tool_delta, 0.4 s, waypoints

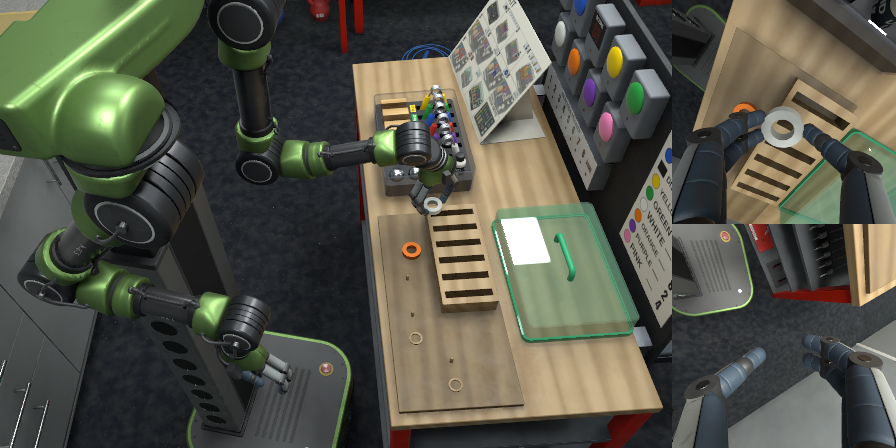R -195 1119 502, 34 94 -9, 90 -35 -24, 40, tips 0 -29 145, 12 28 146, -12 28 146. L 171 1102 943, -2 100 -2, 88 2 47, 39, tips 0 28 145, 12 -28 147, -12 -28 147. Base. Camera 2077, -4 78 63, 100 6 0

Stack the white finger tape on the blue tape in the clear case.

R500500500500500500501t500500500i500500500m500500500 L679546499499500457485t500490497i500510498m500510498 B500500500
